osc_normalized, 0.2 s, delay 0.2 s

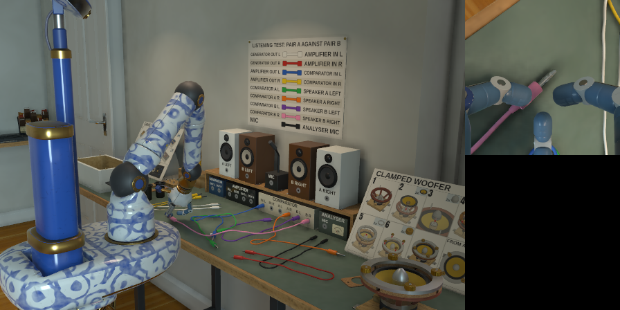R 408 310 33, 5 59 -81, 90 33 29, 23, tips 0 -20 133, 17 10 133, -16 10 133. Base. Camera -591 -1249 642, 63 75 -20, 77 -64 0

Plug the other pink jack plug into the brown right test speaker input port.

[-0.002, 0.002, -0.002, 0.000, 0.000, 0.000, 0.67, 0.000, 0.000, 0.000, 0.000, 0.000, 0.000, 0.000, 0.000, 0.000, 0.000, 0.000, 0.000]
